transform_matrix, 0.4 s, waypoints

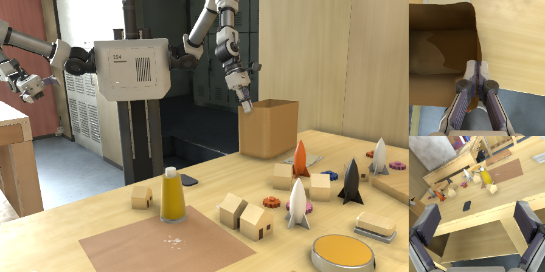R 534 -271 1068, 78 62 -7, 54 -72 -44, 96. L 569 412 972, 33 27 -91, 63 -78 0, 1. Camera 1789 81 1225, -95 13 -27, 15 99 -3
right matrix: 0.323 0.538 0.779 0.534 -0.301 -0.722 0.623 -0.271 0.897 -0.436 -0.071 1.068; gripper: 0.096
left matrix: 0.704 0.630 0.328 0.569 0.570 -0.776 0.270 0.412 0.424 -0.003 -0.906 0.972; gripper: 0.001

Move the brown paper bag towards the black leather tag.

right matrix: 0.322 0.538 0.779 0.535 -0.302 -0.721 0.624 -0.272 0.897 -0.436 -0.070 1.067
left matrix: 0.705 0.629 0.328 0.652 0.569 -0.778 0.268 0.279 0.423 -0.002 -0.906 0.971; gripper: 0.000
